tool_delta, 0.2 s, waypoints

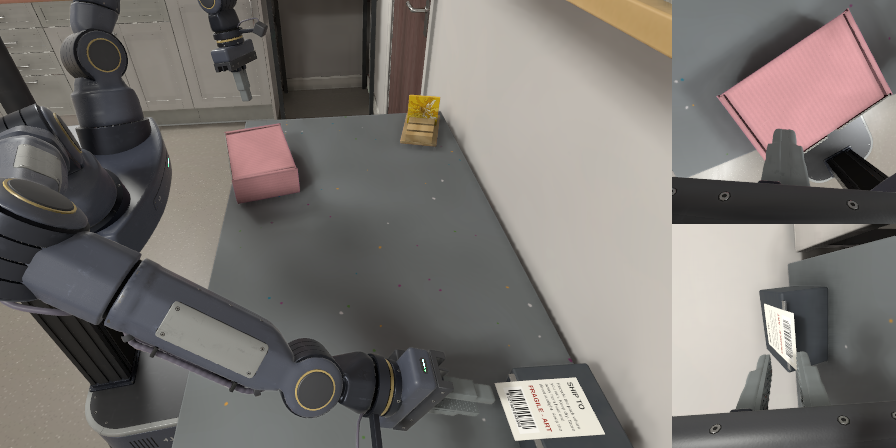R 159 519 245, 92 40 5, -40 92 -2, 24. L -238 441 988, 14 98 -15, -39 -9 -92, 0. Base. Camera 629, -2 66 75, 100 3 0

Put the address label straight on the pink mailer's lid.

R499512523517501500495 L500500500500500501501 B500499501
